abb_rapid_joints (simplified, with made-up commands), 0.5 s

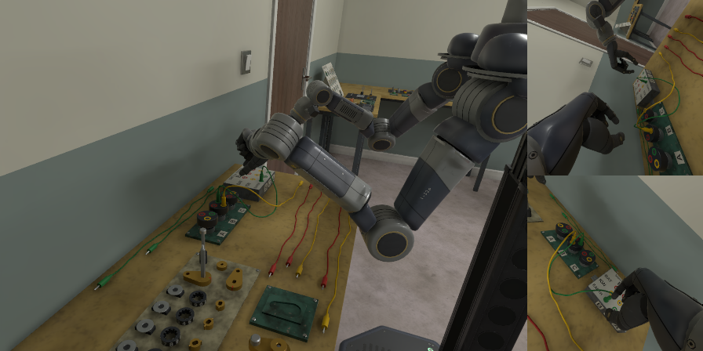R joints 29 45 -55 93 32 -79 16, 556 -93 943, 0 5 -100, 94 35 1, 9, tips 15 29 124, 15 64 125, 6 44 75, -10 41 66, -21 39 59. L joints 19 31 0 95 58 -91 -85, 555 182 1007, 57 -18 -80, -15 94 -32, 7, tips 15 -31 124, 16 -63 125, 6 -43 74, -10 -40 66, -22 -39 60. Torso joints 602. Base. Camera 268 914 1333, 28 -87 -40, -94 -33 6
T_ROB_R: MoveAbsJ [29.0,44.8,-54.8,93.2,31.9,-79.3,16.0], v10, fine, tool0;
T_ROB_R: g_MoveTo 9.3;
T_ROB_R: Set_thumb [15.0,29.4,124.3];
T_ROB_R: Set_index [15.3,63.9,125.4];
T_ROB_R: Set_middle [6.5,43.6,74.6];
T_ROB_R: Set_ring [-9.6,40.6,65.8];
T_ROB_R: Set_little [-21.1,39.1,59.3];
T_ROB_L: MoveAbsJ [19.0,31.0,-0.2,94.6,57.8,-91.4,-84.7], v10, fine, tool0;
T_ROB_L: g_MoveTo 7.4;
T_ROB_L: Set_thumb [14.6,-30.8,124.4];
T_ROB_L: Set_index [15.6,-62.9,125.3];
T_ROB_L: Set_middle [6.3,-43.5,74.1];
T_ROB_L: Set_ring [-10.3,-40.1,66.1];
T_ROB_L: Set_little [-21.7,-39.4,59.7];
Set_torso [602.4];
Set_base [0.0,0.0,0.0];

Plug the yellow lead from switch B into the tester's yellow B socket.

T_ROB_R: MoveAbsJ [47.3,31.0,-58.9,107.0,17.9,-84.8,19.3], v300, fine, tool0;
T_ROB_R: g_MoveTo 9.4;
T_ROB_R: Set_thumb [14.9,29.9,124.4];
T_ROB_R: Set_index [15.1,63.4,125.1];
T_ROB_R: Set_middle [6.4,43.6,74.7];
T_ROB_R: Set_little [-20.9,39.0,59.4];
T_ROB_L: MoveAbsJ [17.3,27.8,-1.1,104.4,56.9,-93.2,-77.8], v100, fine, tool0;
T_ROB_L: g_MoveTo 7.5;
T_ROB_L: Set_thumb [14.7,-31.0,124.4];
T_ROB_L: Set_index [15.7,-62.3,125.2];
T_ROB_L: Set_middle [6.4,-43.7,73.4];
T_ROB_L: Set_ring [-10.4,-40.0,66.1];
T_ROB_L: Set_little [-21.5,-39.5,59.7];
